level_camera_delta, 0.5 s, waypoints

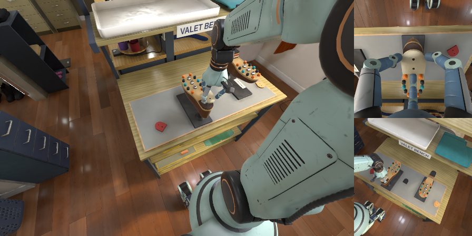R 144 428 393, 1 100 0, -99 1 12, 56, tips 0 -35 147, 32 18 146, -31 19 146. Base. Camera 661, 0 84 54, 100 0 0

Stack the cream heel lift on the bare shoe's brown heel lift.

R502515500499502502485t500505498i492496498m506495498 B500500500
